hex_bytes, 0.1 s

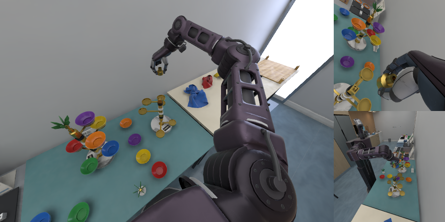R -35 297 516, 0 100 0, -100 0 -10, 24, tips 13 20 104, 20 56 105, 5 57 105, -9 36 47, -18 35 42. Base. Head -36 49. Camera 759, 0 76 65, 100 0 0

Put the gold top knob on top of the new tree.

802805862800800800E25800800800800800800800800800800800800800800800800800800800800
